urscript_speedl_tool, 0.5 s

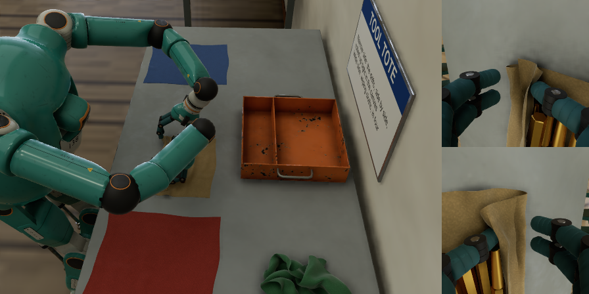R -180 993 847, -55 84 1, -83 -55 3, 30, tips 0 -24 146, 12 23 147, -12 23 147. L -172 992 1029, -54 84 2, 84 54 -4, 30, tips 0 24 145, 12 -23 147, -12 -23 147. Base. Camera 1022, 0 71 70, 100 0 0

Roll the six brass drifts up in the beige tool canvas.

speedl(in_tool([0.000, 0.000, 0.000, 0.00, 0.00, 0.00]), a=5) # right
rq_move(232) # right
set_thumb([0.000, 0.022, 0.000]) # right
set_index([0.000, -0.018, 0.000]) # right
set_middle([0.000, -0.018, 0.000]) # right
speedl(in_tool([0.000, 0.000, 0.000, 0.00, 0.00, 0.00]), a=5) # left
rq_move(227) # left
set_thumb([0.000, -0.015, -0.001]) # left
set_index([0.000, 0.018, 0.000]) # left
set_middle([0.000, 0.018, 0.000]) # left
set_base([0.000, 0.000, 0.000])
